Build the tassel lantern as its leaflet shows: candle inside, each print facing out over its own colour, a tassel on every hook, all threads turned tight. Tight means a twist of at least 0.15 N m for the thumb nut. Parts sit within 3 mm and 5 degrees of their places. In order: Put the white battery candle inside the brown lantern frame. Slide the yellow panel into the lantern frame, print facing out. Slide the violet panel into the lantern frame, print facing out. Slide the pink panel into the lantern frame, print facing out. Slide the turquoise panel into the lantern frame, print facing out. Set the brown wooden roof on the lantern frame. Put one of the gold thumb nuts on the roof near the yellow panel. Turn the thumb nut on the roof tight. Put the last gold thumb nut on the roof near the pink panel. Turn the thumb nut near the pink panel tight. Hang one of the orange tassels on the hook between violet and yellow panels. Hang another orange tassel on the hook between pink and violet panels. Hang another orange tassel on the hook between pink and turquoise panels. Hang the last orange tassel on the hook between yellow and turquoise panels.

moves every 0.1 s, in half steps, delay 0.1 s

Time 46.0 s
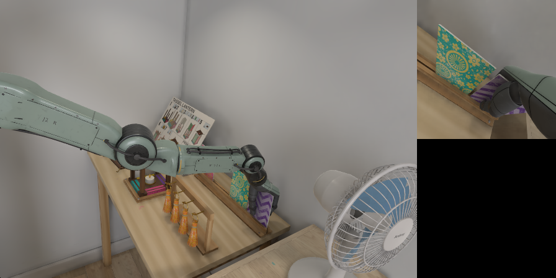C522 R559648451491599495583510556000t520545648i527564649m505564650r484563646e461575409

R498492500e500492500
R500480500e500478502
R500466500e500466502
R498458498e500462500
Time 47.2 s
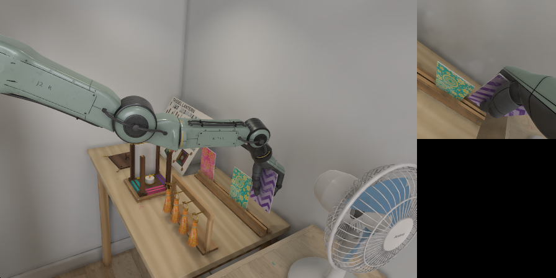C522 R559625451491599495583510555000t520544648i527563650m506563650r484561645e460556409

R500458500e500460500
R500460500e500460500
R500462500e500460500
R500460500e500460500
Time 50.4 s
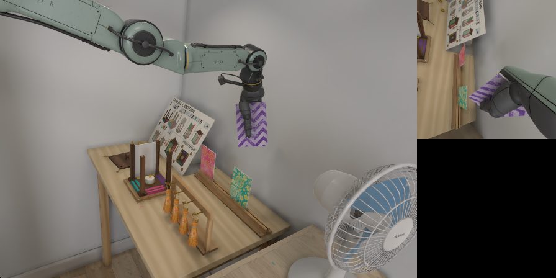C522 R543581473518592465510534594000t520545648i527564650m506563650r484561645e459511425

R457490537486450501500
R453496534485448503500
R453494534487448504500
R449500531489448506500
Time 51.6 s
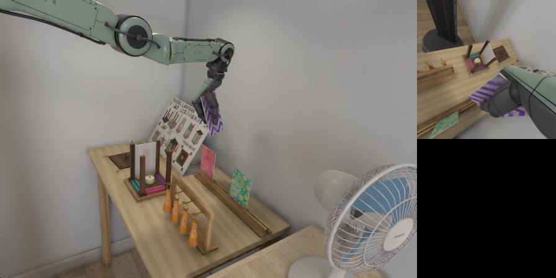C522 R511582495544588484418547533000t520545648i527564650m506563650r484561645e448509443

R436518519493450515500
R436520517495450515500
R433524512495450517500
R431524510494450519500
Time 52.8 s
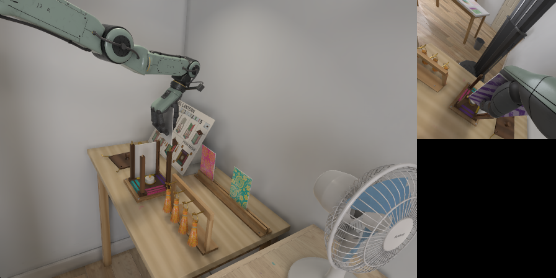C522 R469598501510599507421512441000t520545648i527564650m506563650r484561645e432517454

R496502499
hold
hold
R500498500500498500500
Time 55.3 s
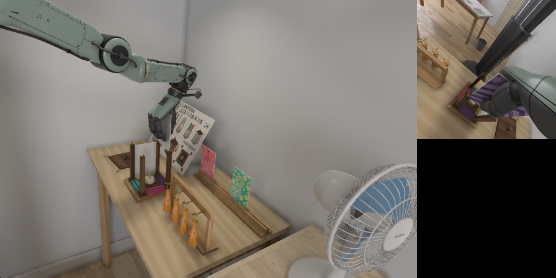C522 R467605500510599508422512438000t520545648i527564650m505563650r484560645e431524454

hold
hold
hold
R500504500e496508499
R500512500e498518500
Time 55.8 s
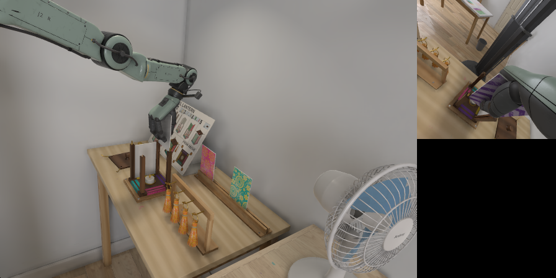C522 R467606501510599508422512438000t520545648i527564650m505563650r484560645e431522455

R500524500e498528500
R500536500e500538500
R500546500e502538502
R500554500e505522507
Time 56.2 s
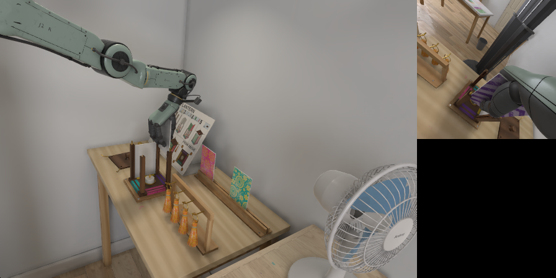C522 R467612501510599508422512438000t520545648i527564650m505563650r484560645e431528454

R500550500e505522507
R500542500e502532502
R500538500e500536502
R500536500e498542500
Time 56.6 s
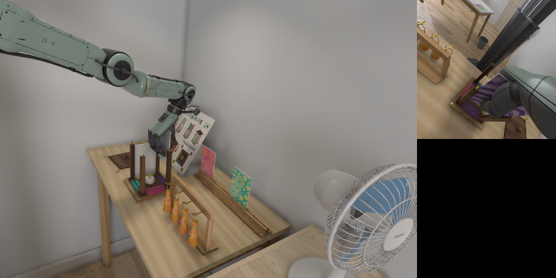C522 R467623501510599508422512438000t520545648i527564650m505563650r484560645e432534455

R500538500e498542500
R500540498e500540500
R502538500e500536502
R500540500e500542500
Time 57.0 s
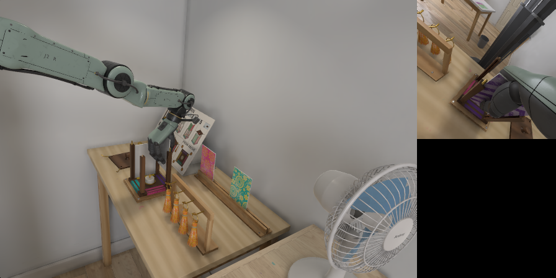C522 R467631501510599508422512438000t520545648i527564650m505563650r484560645e432543455

R500540500e498546500
R500542498e498544500
R500538500e498542500
R500532500e497552495
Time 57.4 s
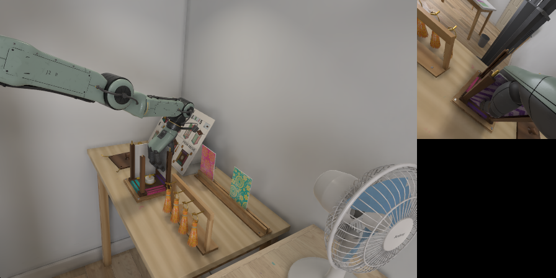C522 R467641501510599508422512438000t520545648i527564650m505563650r484560645e432552455

R500522500e493558493
Re497532495
hold
hold
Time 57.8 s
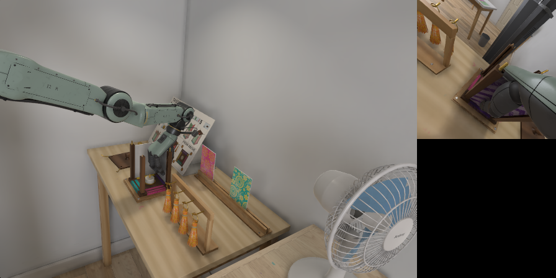C522 R467644501510599508422512438000t520545648i527564650m505563650r484560645e431562454

hold
R500502500
Rt499506498i500497499m500499499
Rt500502500i500499500r500499500
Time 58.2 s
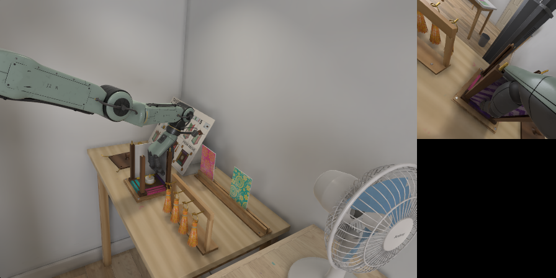C522 R467644501510599508422512438000t520545648i527564650m505563650r484560645e431561454

Rt500499500i500501500m500501500r500501500
hold
Rt500499500i500501500r500501500
Rt500499500i500501500m500501500r500502500
Rt500497500i500503500m500503500r500503500
Rt500493500i500508500m500508500r500508500
Ri500508500m500510500r500509500
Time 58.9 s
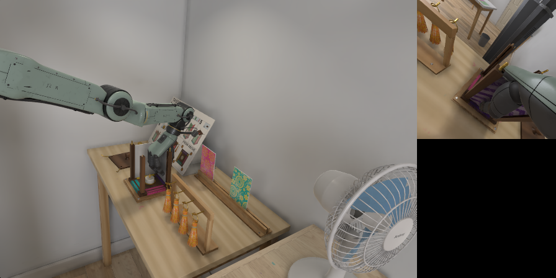C522 R467644501510599508422512438006t520542649i527567650m505566650r484563645e431561455

Rt500496500m500507500r500510500
Rt500499500
Rt500501500r500504501
hold
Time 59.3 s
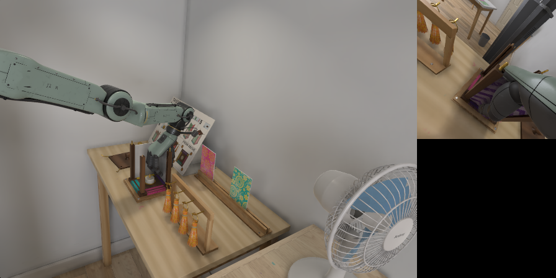C522 R467644501510599508422512438018t520537649i527574650m505574650r484574645e431561454

hold
R500498498t500501500
R500488498e500492500
R500474500e500472502
R500460500e500464500
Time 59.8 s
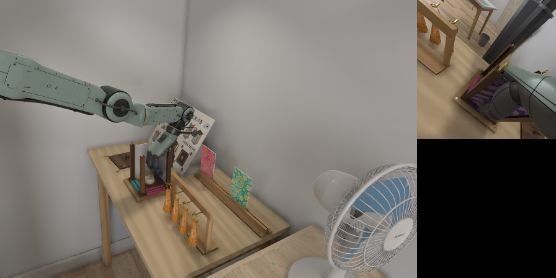C522 R467643500510599508422512438017t520538649i527574650m505574650r484575646e431561454

R498452498e496468497
R498450498e496468497
R500452500e498462500
R500458500e500460500
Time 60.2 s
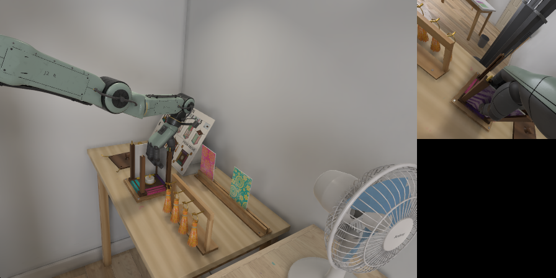C522 R467633501510599508422512438017t520538649i527574650m505574650r484575646e431554454

R500460500e500460500
R498460500e500460500
R498462500e500456502
R500462498e500456502
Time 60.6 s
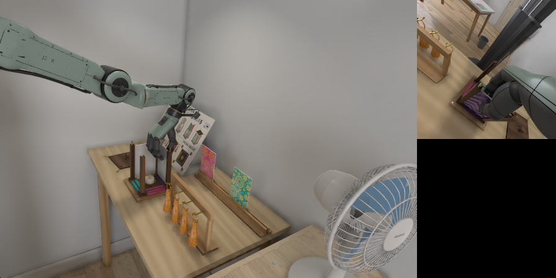C522 R467624501510599508422512438017t520538649i527574650m505574650r484575646e430545454

R500458498e500458500
R500456500e500458500
R500460500e500454502
R500472500e503446507
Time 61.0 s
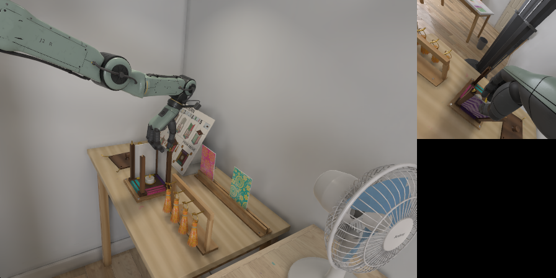C522 R467615501510599508422512438017t520538649i527574650m505574650r484575646e430536454

R500486500e503464505
Re500490502
hold
hold
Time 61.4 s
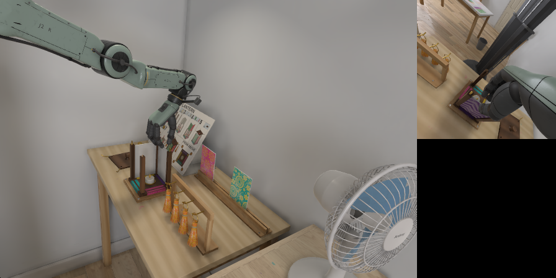C522 R467611501510599508422512438017t520538649i527574650m505574650r484575646e431528454

hold
R506496501499506496500t500499500i500501500m500501500r500501500
R513494504498514489500t500498500i500503500m500503500r500502500
R521492506499522486500
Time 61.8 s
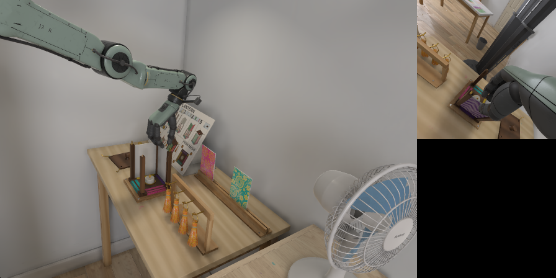C522 R468611501511599507421513439017t520538649i527574650m505574650r484575646e431528454

R527490507497530481500
R533488510498538477500t500499500
R536488513498542475500
R535490510498544475500
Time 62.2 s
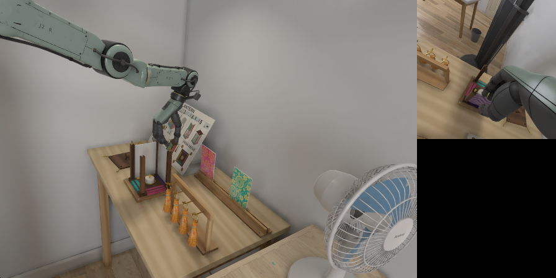C522 R474609502526597501413524458022t519536649i527577650m505577650r484577646e432528454

R535488510500546478500
R535490508502546478500
R533490508502548478500
R529492507502548480500
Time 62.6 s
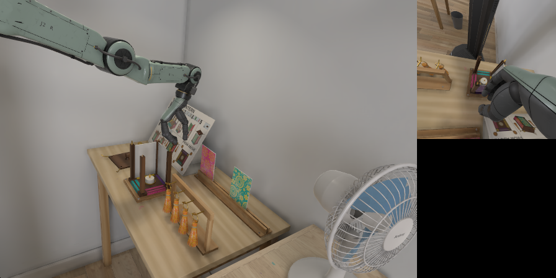C522 R483606504541591489409540489022t519536649i527577650m505577650r484577646e433526454

R529492509504548480500
R529494509506548481500
R527496509505548483500
R525496509507548483500
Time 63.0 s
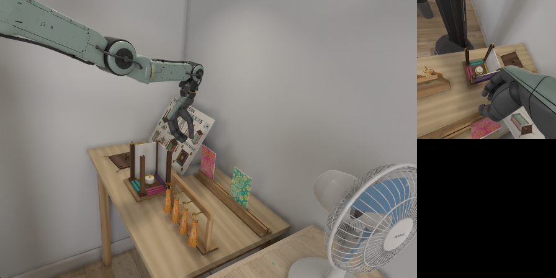C522 R489605505547584474418553523022t519536649i527577650m505577650r484577646e434526453

R525498509509548485500
R523500510509548485500
R522498512511548486500
R521502510512548488500
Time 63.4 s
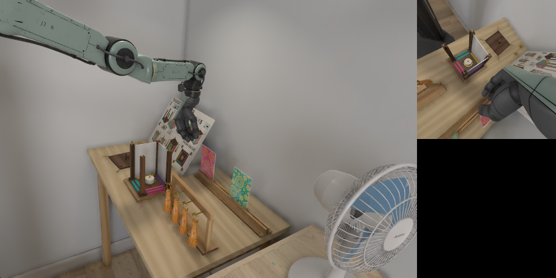C522 R495604507544581461439559553022t519536649i527577650m505577650r484577646e435525453

R521502510512550490500
R522502512512550490500
R522504512514548490500
R520506512516548491500
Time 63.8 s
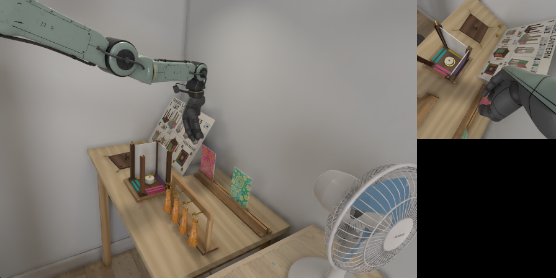C522 R499604509534581453469557576022t519536649i527577650m505577650r484577646e436525452

R518508511518548493500
R518506513518548493500
R520508514518548493500
R520510514519548495500
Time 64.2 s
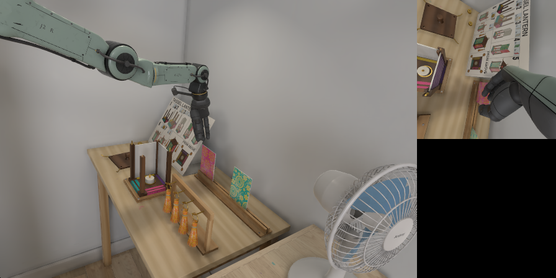C522 R502606511521586453503548588022t519536649i527577650m505577650r484577646e436528450

R520512514521548496500
R520512514521546496500
R520510514521546496500
R520510514523546498500
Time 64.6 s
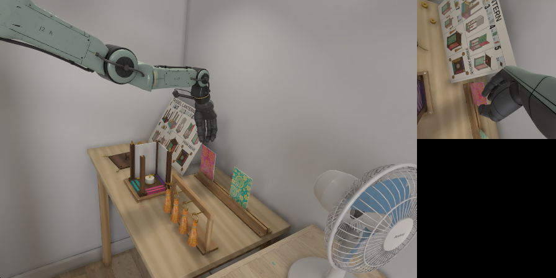C522 R506609515507592461537534586022t519536649i527577650m505577650r484577646e437530448

R518514511525546498500
R518514511524544500500
R518514511524542500500
R515512509522538500500
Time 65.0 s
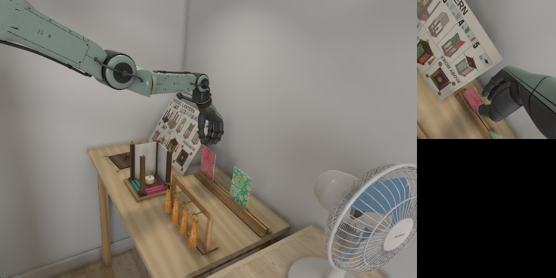C522 R510612518496597477566520573022t519536649i527577650m505577650r484577646e436534446

R509514506518530501500
R509508506514522501500
R506506501508514499500
R502504500504506501500
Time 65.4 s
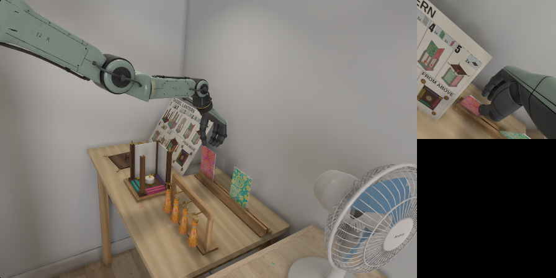C522 R512614521492599492581511557022t519536649i527577650m505577650r484577646e436537444

hold
hold
hold
R498500500
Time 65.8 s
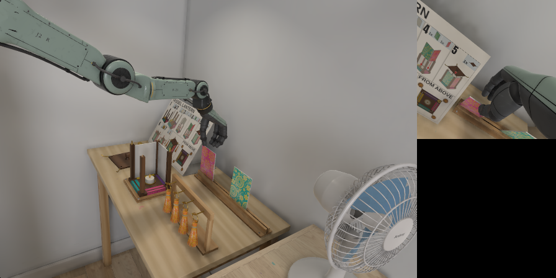C522 R513615521491599494583511555022t519536649i527577650m505577650r484577646e436537444

hold
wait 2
R500502498
R500512498e496518497
R498526500e496534497
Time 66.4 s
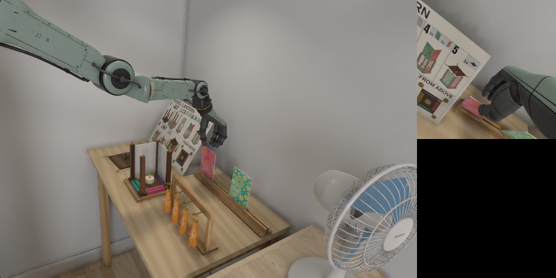C522 R512615521491599494583511555022t519536649i527577650m505577650r484577646e435538444

R498540500e498542500
R502548500e502538502
R502554500e502538502
R500550500e500542502
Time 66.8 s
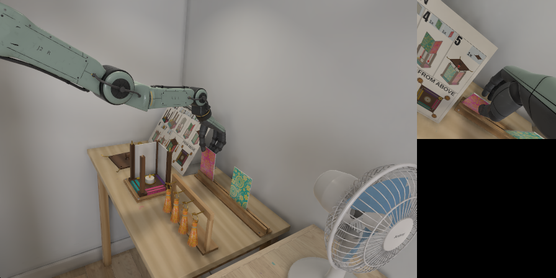C522 R512623521491599494583511555022t519536649i527577650m505577650r484577646e435545444

R500544500e498544500
R500544500e498546500
R500544500e498546500
R500546500e498546500
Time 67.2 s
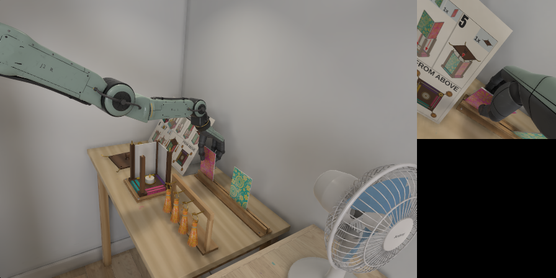C522 R512634521491599494583510555022t519536649i527577650m505577650r484577646e436555444

R500544500e498546500
R500542500e498546500
R500538500e496550497
R500530500e494550497
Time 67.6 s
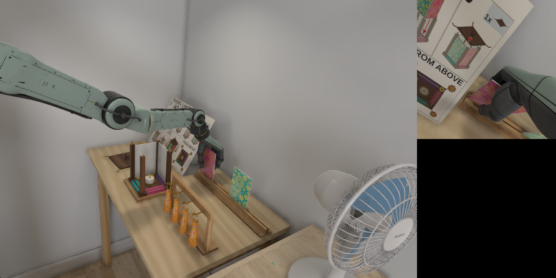C522 R512644521491599494583511555022t519536649i527577650m505577650r484577646e436565444

R500516500
hold
hold
hold
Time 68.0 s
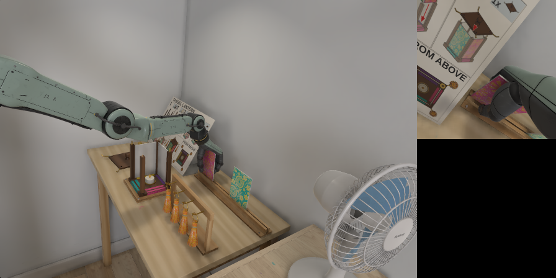C522 R512648521491599494583511555022t519536649i527577650m505577650r484577646e435571444

hold
Rt500502500i500498500m500499500r500497500
Rt500505500i500495500m500495500r500494500
Ri500495500
Rt500504500i500495500m500495500r500494500
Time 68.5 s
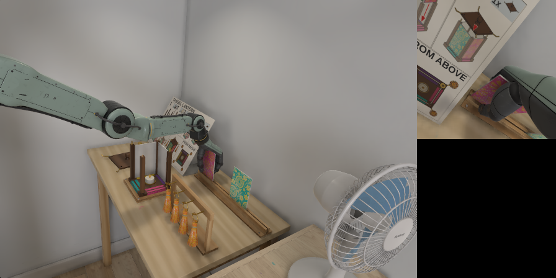C522 R512648521491599494583511555019t519537649i527575650m505575650r484574646e435571444

Rt500504500i500495500m500495500r500494500
Rt500504500i500495500m500495500r500494500
Rt500504500i500494500m500495500r500494499
Rt500499500i500494500m500495500
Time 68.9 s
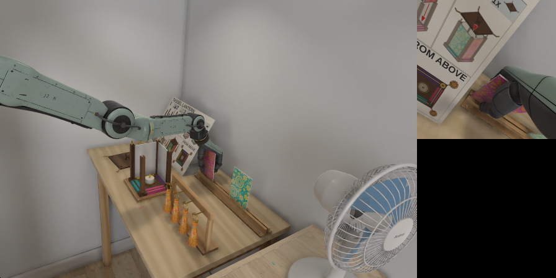C522 R512648521491599494583511555007t520543649i527569650m505569650r484567646e435571444

Ri500494500m500495500r500499500
Rt500502499i500498499m500500499r500499500
Rt501508498i500497498m500500499
Rt501511497i499496497r501498499
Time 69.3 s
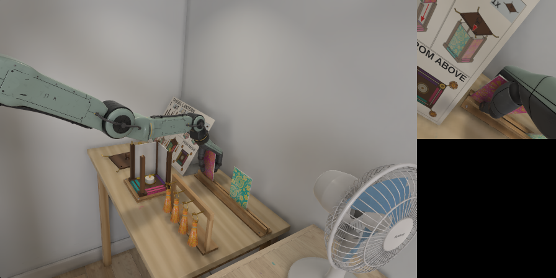C522 R513648521491599494583510555003t520543648i528565651m505565650r483565646e435571444

Rt501508498m500498499r501497499
Ri499495498
hold
Rt500506498
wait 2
R498494498e498498500
R498482498e498488500
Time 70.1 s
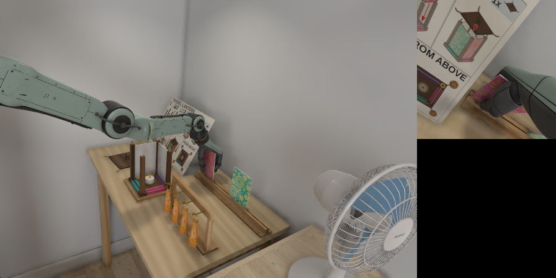C522 R512648521491599494582510556000t520546648i527565650m505566649r484564646e435571444

R500470500e498472500
R498458500e498468500
R498450500e496468497
R500454500e498466500
